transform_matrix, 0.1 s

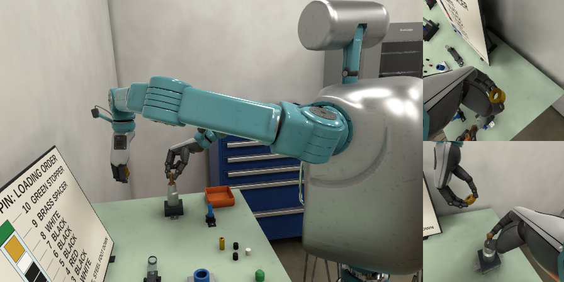R 541 207 129, -7 60 -80, 99 11 0, 1, tips 15 35 124, 16 58 125, 6 44 71. L 619 333 166, 43 -36 -83, 56 -62 56, 30, tips 15 -25 124, 21 -71 125, 5 -69 125. Base. Camera -155 836 493, 62 -74 -27, -77 -63 -4
right matrix: -0.094 0.993 -0.065 0.541 0.793 0.114 0.599 0.207 0.602 0.004 -0.798 0.129; gripper: 0.001; thumb: 0.015 0.035 0.124; index: 0.016 0.058 0.125; middle: 0.006 0.044 0.071
left matrix: 0.712 0.559 0.426 0.619 0.700 -0.615 -0.363 0.333 0.059 0.556 -0.829 0.166; gripper: 0.030; thumb: 0.015 -0.025 0.124; index: 0.021 -0.071 0.125; middle: 0.005 -0.069 0.125
base: 0.000 0.000 0.000

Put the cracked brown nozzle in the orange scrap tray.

right matrix: -0.094 0.993 -0.066 0.541 0.793 0.114 0.598 0.207 0.602 0.004 -0.798 0.130; gripper: 0.000; thumb: 0.016 0.045 0.121; index: 0.018 0.048 0.122; middle: 0.006 0.044 0.069
left matrix: 0.712 0.559 0.426 0.619 0.700 -0.615 -0.363 0.333 0.060 0.556 -0.829 0.166; gripper: 0.015; thumb: 0.016 -0.043 0.119; index: 0.020 -0.057 0.122; middle: 0.004 -0.064 0.123
